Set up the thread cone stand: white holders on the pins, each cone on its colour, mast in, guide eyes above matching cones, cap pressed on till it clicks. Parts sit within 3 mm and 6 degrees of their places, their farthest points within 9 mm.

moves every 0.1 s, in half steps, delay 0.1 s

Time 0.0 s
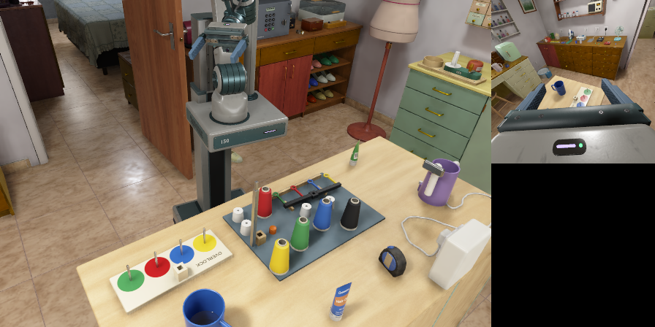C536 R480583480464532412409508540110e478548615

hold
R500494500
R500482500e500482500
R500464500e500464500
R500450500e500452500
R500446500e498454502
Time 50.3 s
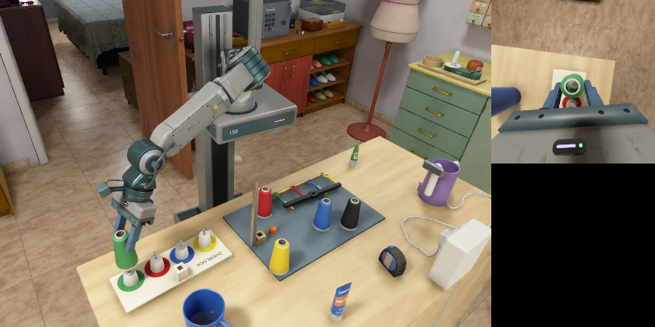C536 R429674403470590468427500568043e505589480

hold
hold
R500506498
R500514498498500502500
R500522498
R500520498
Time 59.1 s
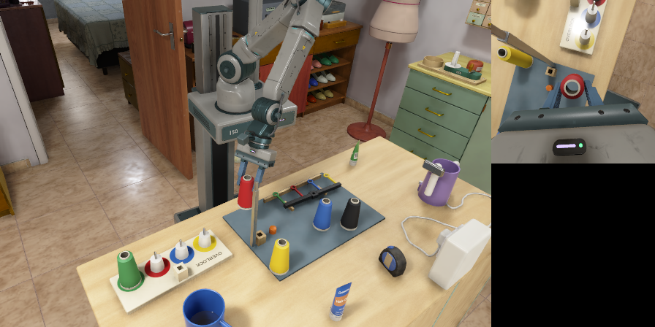C536 R502672457478592467417500556044e548553525

R406488428500504500500
R406490428498504500500
R408492428498504500500
R408492428498504500500
R406492428500504502500
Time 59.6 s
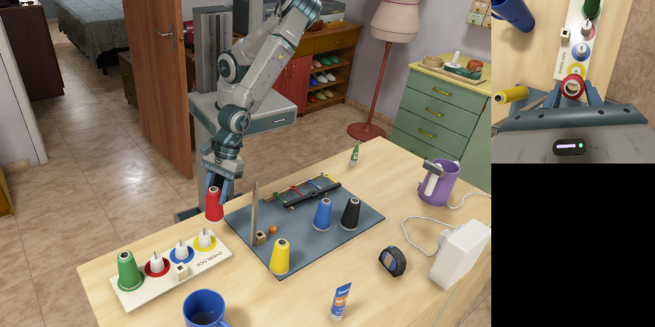C536 R478670439477592468420500559044e537559508

R408490428500504502500
R408492430
R408494430498504500500
R409496432
R423500439498504500500
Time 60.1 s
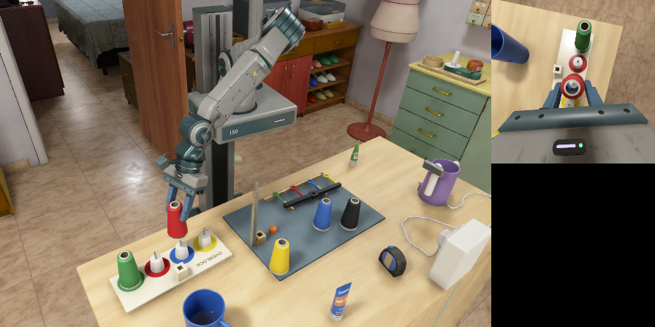C536 R457669423476592469421500562044e527568496

R438506451
R459512468500502500500
R479516484500502500500
R495516494
R500514498
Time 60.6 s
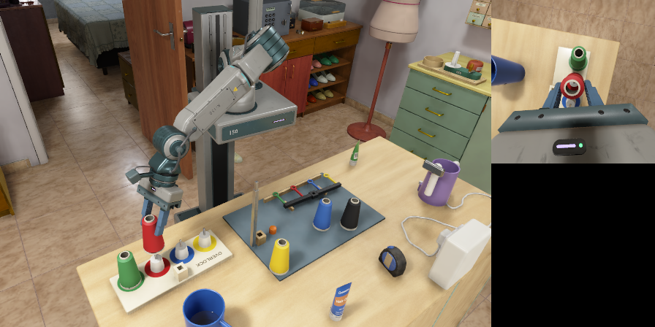C536 R445672414475592469423500563044e517578487

R500510500
hold
hold
hold
hold
R500506500
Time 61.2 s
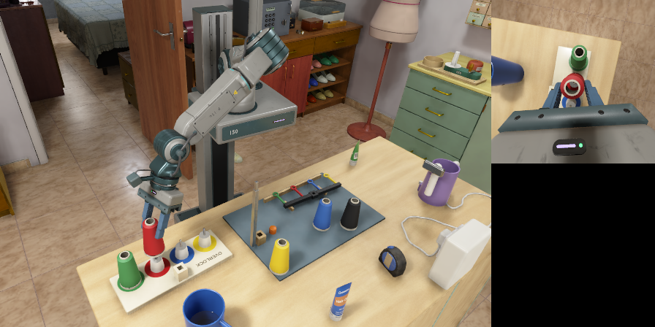C536 R445673414475592469423500563044e517579486

R500514502
R500520502
R500518500
R500518500
R500516500
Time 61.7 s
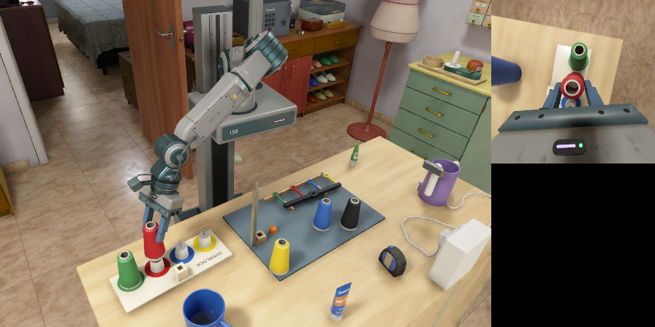C536 R445678414475592469423500564044e516581485

R500518502
R500516500
R500518500
R500518500
R500526502500500498500
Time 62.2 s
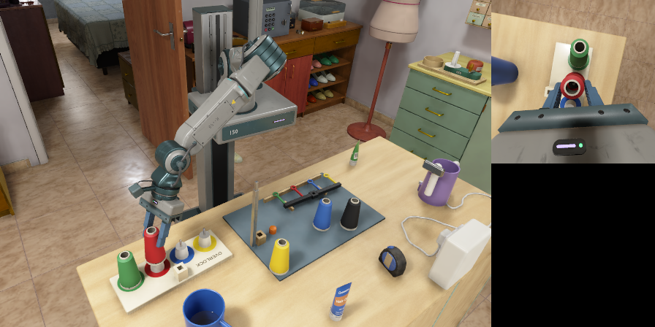C536 R445682414475592469423500563044e515583484

R500532502
R498536500
R500534498
R500526500
R502518500
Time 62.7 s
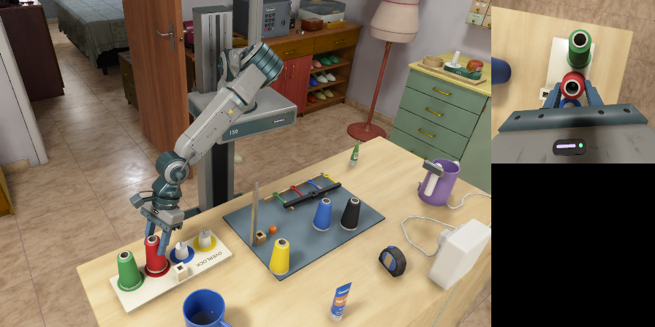C536 R444690414476592469423501563044e513587482

R500510500
hold
hold
R500502500500500500512
hold
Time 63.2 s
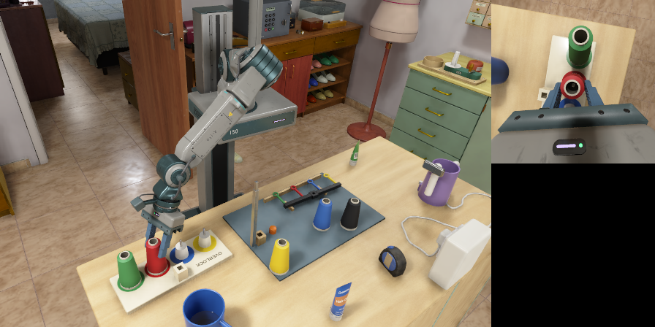C536 R445692414476592469423501563044e513588482

R500502500
hold
R500486502
R502464502
R509436507
R525414518
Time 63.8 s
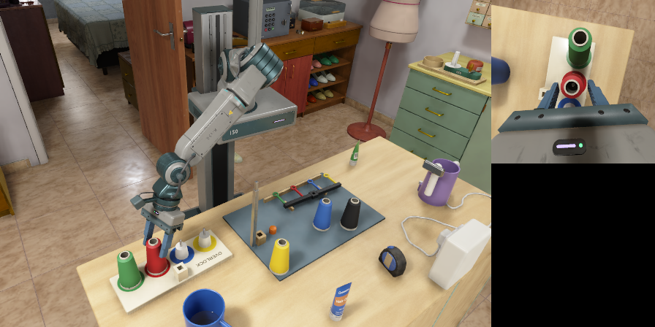C536 R445689414476592469423501563056e514587482

R547412534500494500500
R568426548500484500500
R583450559500476500505
R591472564500474500500
R595490566500476500500
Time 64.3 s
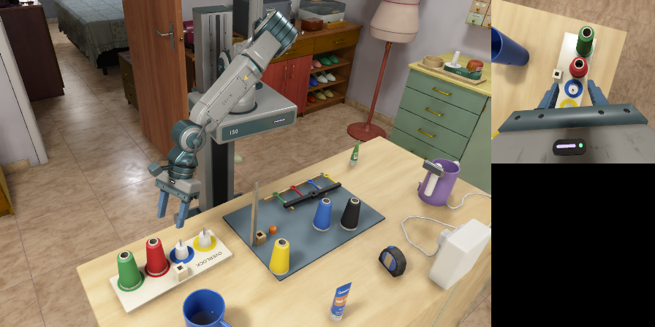C536 R457670423478592466417501556061e523568494

R597500566500478500500
R597504564500478500500
R599506563500478500500
R603506559500478500500
R606506553502478500500
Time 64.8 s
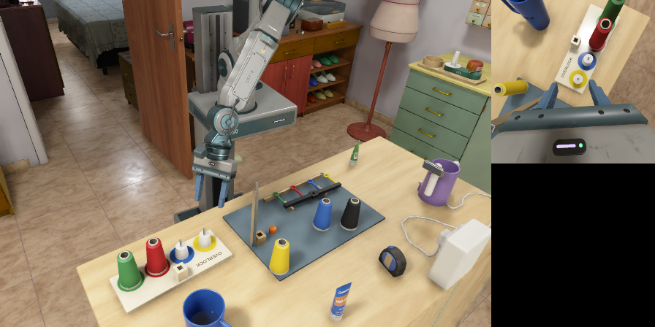C536 R485670441486591462407501536061e527549513

R608506547502476500500
R611506542500476500500
R611506538500478500500
R612506534500478500500
R616508528500478500500
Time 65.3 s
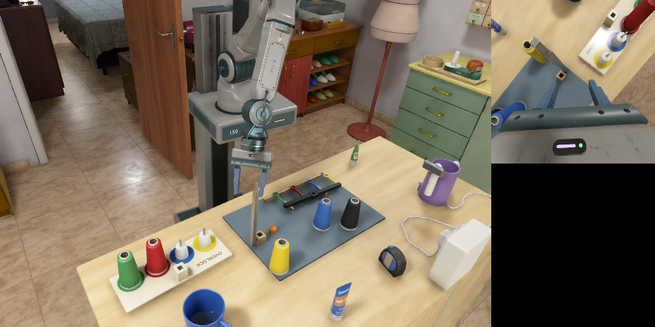C536 R512671452493591460401500517061e531544523

R617506522500478500500
R617506516500478500500
R619506514500480500500
R617508512500484498500
R617508512500484498500
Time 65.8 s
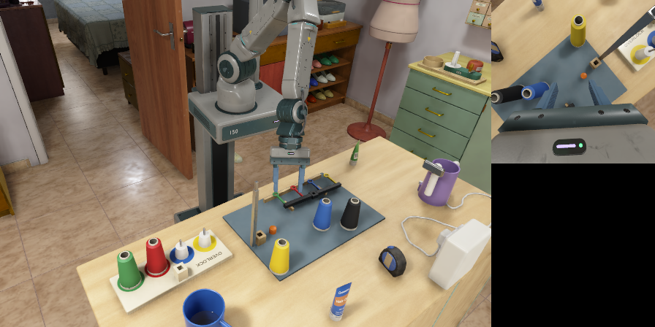C536 R539673456500591459400500500061e543546530

R609510511500482500500
R599514510500478500500
R574520506498480500500
R540524501500486500500
R514520501500494500500
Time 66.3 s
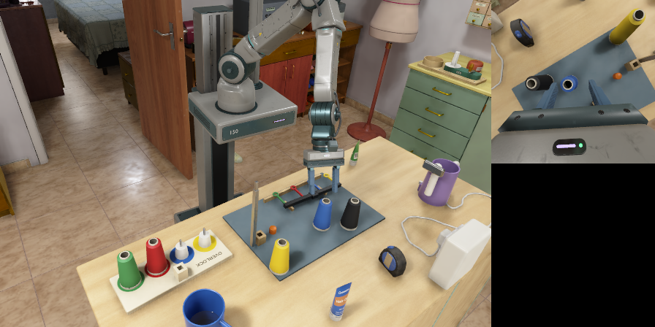C536 R565676459507591460401500483061e557553537

R504510500
hold
hold
hold
hold
R500522500
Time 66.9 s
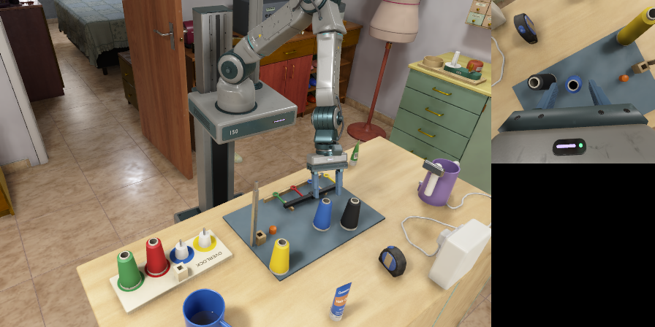C536 R567679459508591460402500481061e557554535

R500542502e444500423
R498556502e415504390
R500552498e420514397
R500546500e452526426
R506536501e476524454
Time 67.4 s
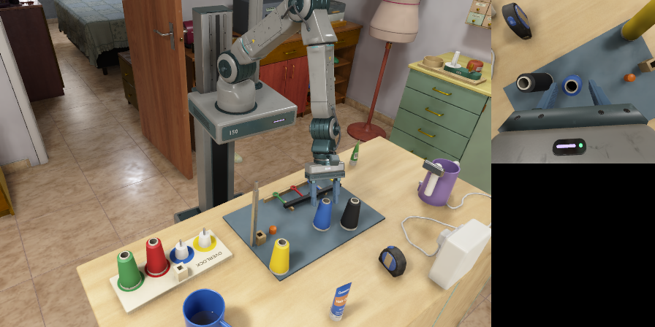C536 R566689459507591460402500481061e545556517

R502520500e488514477
Re495506490
hold
hold
hold
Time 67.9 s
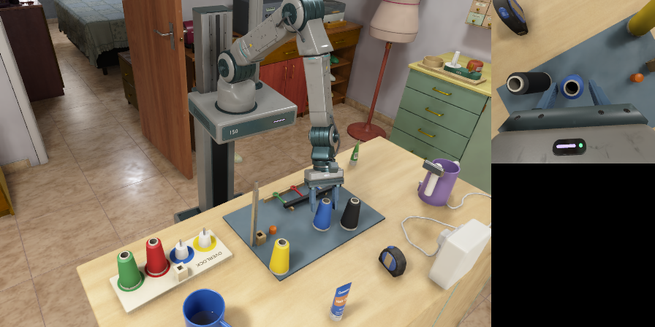C536 R567694459508591460402500481061e541559511

R500500500498500500477
hold
R498500502500500500500
R498500500
R500500500500500500493
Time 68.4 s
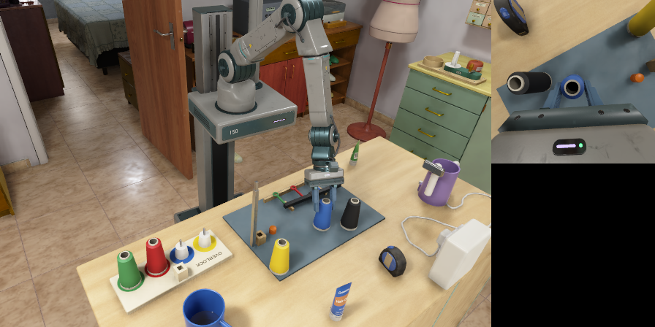C536 R567694459508591459402500481043e541559510

R500500500500500500504
hold
hold
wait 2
R494476499
R484452499500502500500e510464547
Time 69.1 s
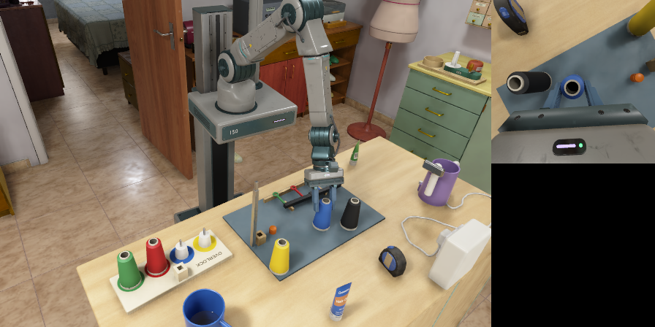C536 R567693459508591460402500481043e541559511

R454438500500508500500e494452550
R422446499500516500500e469452534
R392462497500522500500e437460507
R380476496500524500500
R378482498500524500500
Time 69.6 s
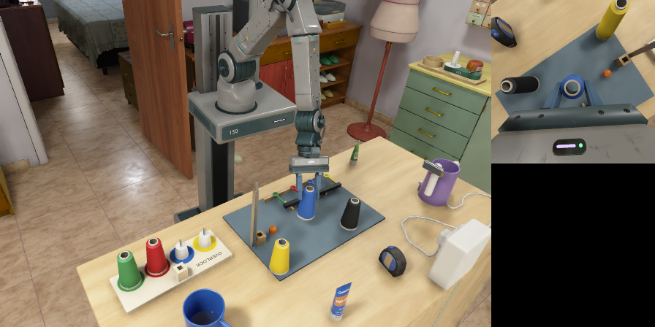C536 R550681459503591459400500492043e535549518

R380484496500524500500
R380484492500524500500
R381484486500524500500
R381482478500526500500
R384484470500526500500
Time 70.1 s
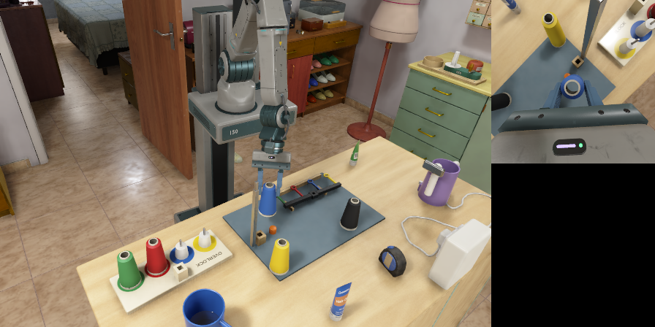C536 R516676456494591459401500516043e513543516

R387484462500524500500
R389484457500524500500
R392484449500524500500
R397482441500524502500e558532475
R401482435500524502500e555542465
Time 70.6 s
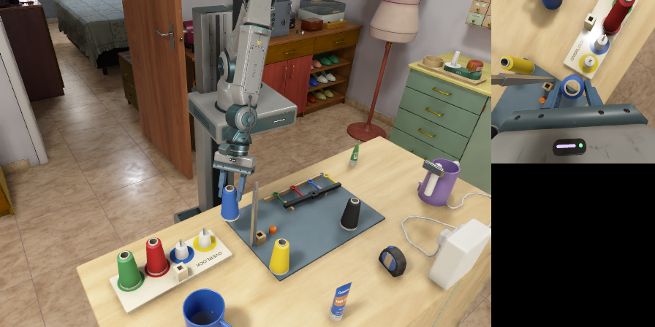C536 R491673446487591461406501534043e513544514

R401482433500524502500e540548457
R401484433500524502500e520552452
R405486436500522502500
R420494445500520500500
R437502457498518500500
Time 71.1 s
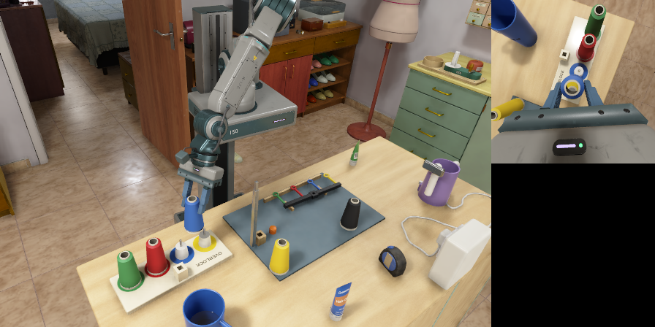C536 R467669430478591465415500552043e522556503

R462512475
R483518489
R496518498500500500500
R500516500
hold
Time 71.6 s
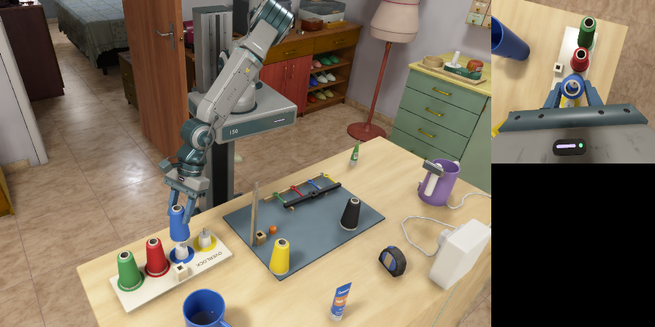C536 R460673425477591466418500558043e519564496

R500504502
hold
hold
hold
R500506500
R500514498
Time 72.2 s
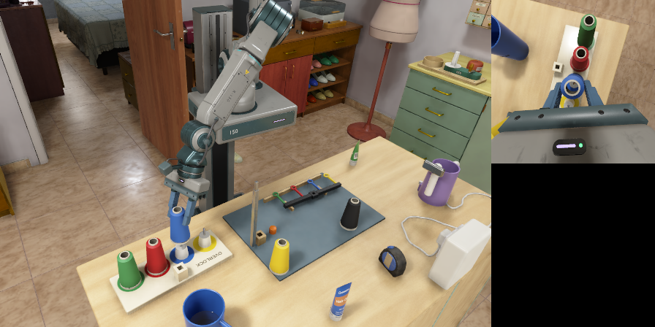C536 R460674425477591466418500558043e519564496

R500520498
R500520500
R500520500500500502500
R500520500
R500520500
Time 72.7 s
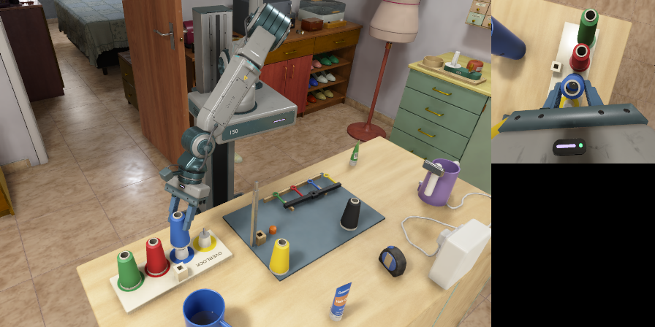C536 R460679425476591466418500558043e518566494

R500520500
R500522500
R500528500
R500536500
R498540502
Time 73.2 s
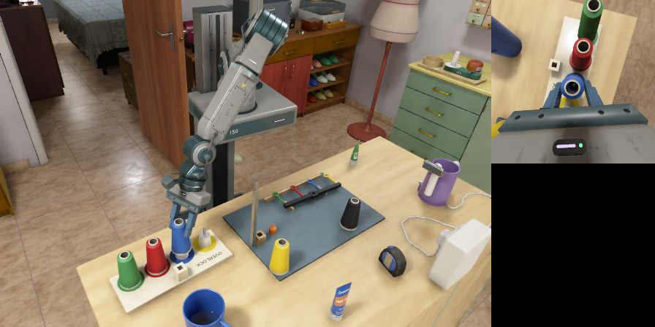C536 R460685425476591467418499558043e516569492

R502534500
R500524500
R500512500
hold
hold
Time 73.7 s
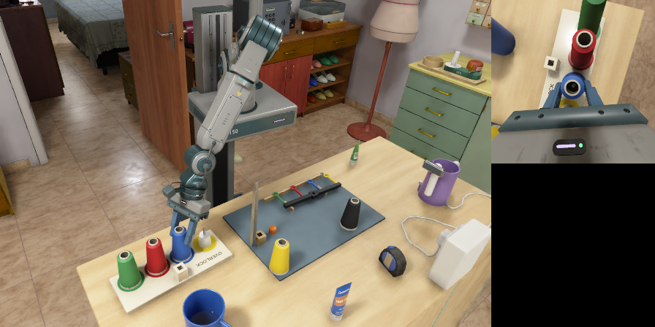C536 R460691425476591466418500558043e512572489

R500502500500500500513
hold
hold
hold
R502486500
R502464500
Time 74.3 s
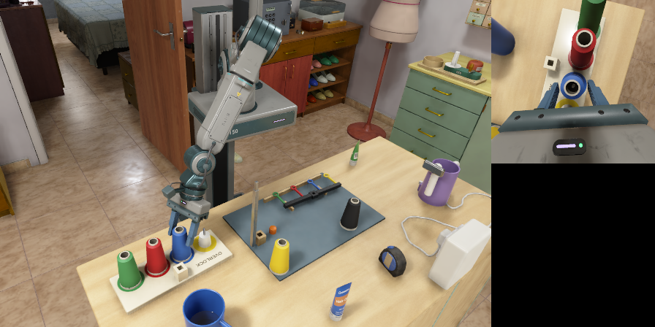C536 R460692425476591466418500558056e512572489

R512434499
R528412498
R551404494500496500500
R571410492502486500500
R587426489502478500505
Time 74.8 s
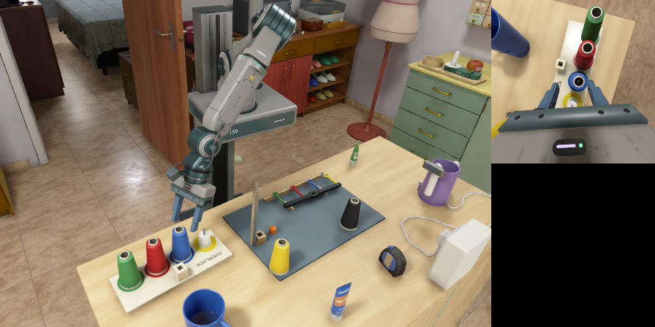C536 R465675424476591466418500557056e523565496

R599442488500476500500
R609456487500478500500
R613466488500478500500
R616474486500478500500
R616478486498478500500
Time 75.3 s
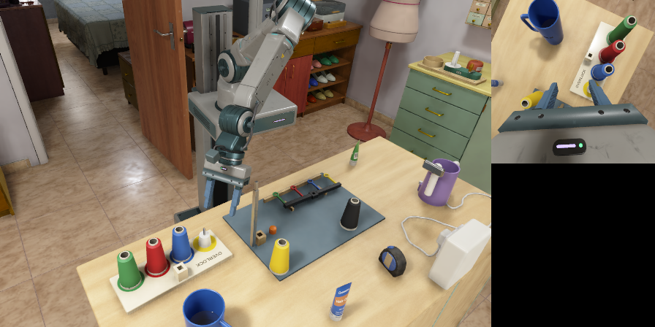C536 R493660421484591462408500538061e538558510

R616488486498478500500e534498527
R617502488500476500500
R607524489500476500500
R591548490500482498500
R563566493500490498500
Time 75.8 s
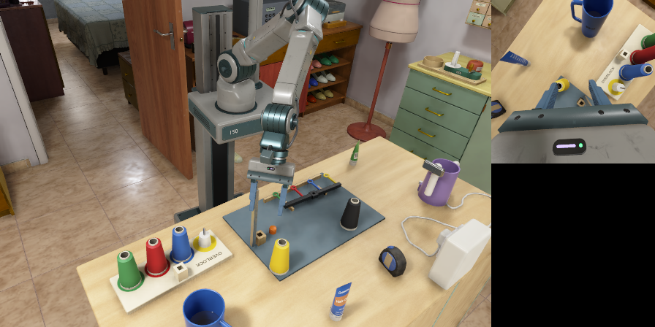C536 R519660418491591459402499521061e546560514

R537578495
R518574498500498500500
R508558501
R500536500
hold
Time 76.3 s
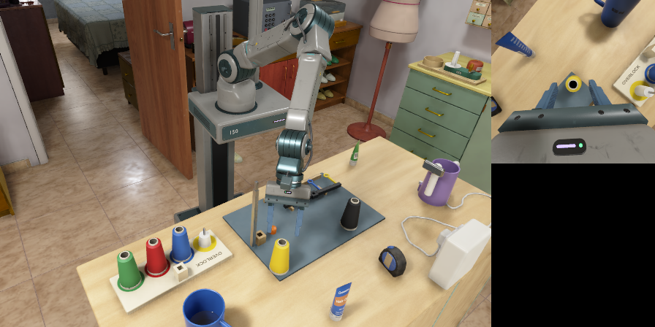C536 R529678417493591459401500516061e549569508

R500504500
hold
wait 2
R500520500
R502540500498500500500
R502556498
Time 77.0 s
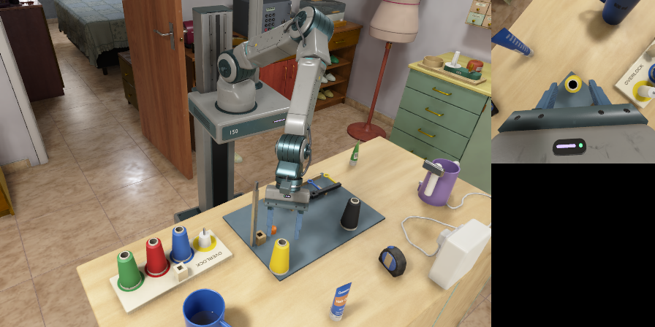C536 R529680417493591459401500516061e548570507

R502558500
R500550500
R500536500
R500518500
hold
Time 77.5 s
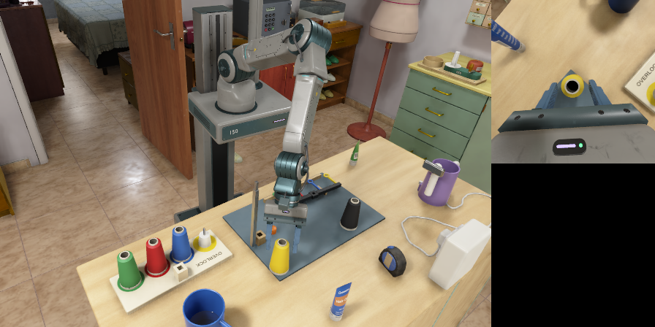C536 R529693416493591458401500516061e547576501

hold
hold
R500500500500500500477
hold
hold
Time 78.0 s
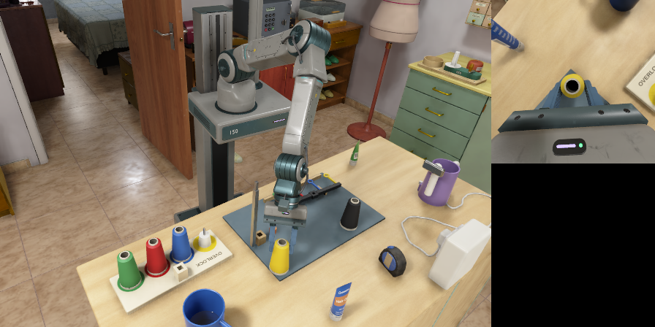C536 R529693417493591458401500516043e547577501

hold
R500500500500500500492
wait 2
R500476500
R500450500
R500416500
R496398502
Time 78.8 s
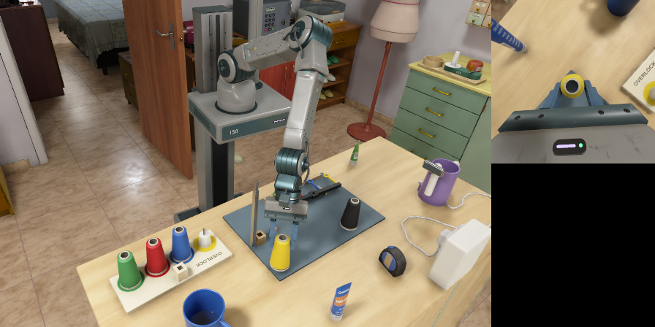C536 R529687417493591458401500516043e548574503

R488388503e498442546
R475390508
R455400514500504500500
R434414522500510500500
R415440531500518500500
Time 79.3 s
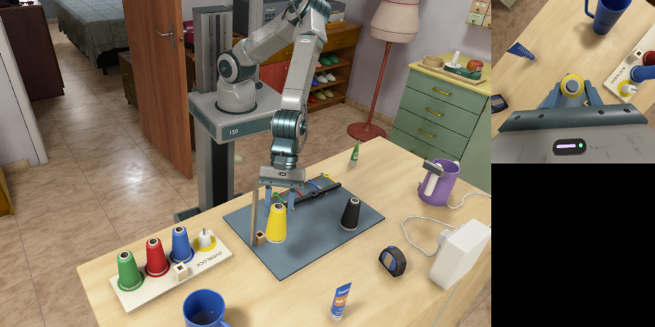C536 R523661419493591458402500518043e546560514

R401462536500524500500
R392488539500526500500
R390504539500522500500
R390518539502520500500
R392526537502520500500
